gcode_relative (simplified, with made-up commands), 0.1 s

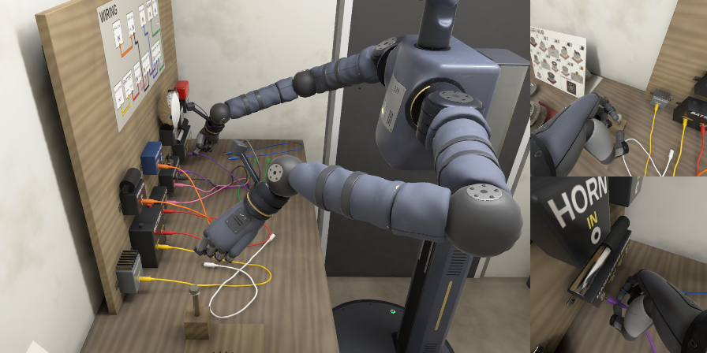R 701 -396 39, 45 29 -85, 10 -96 -27, 2, tips 18 34 106, 18 56 108, 7 45 63, -10 43 56, -22 42 51. L 521 339 231, 26 -47 -85, -69 -70 17, 10, tips 17 -29 106, 17 -65 108, 7 -43 74, -10 -40 66, -21 -39 59. Base. Camera 417 1005 781, 1 -86 -51, -100 -2 1

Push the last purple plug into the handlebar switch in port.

T1 G91 G1 X1.4 Y-0.3 Z0.1 A0.0 B0.0 C0.0 S0.4
T2 G91 G1 X0.0 Y0.0 Z0.0 A0.0 B0.0 C0.0 S10.7
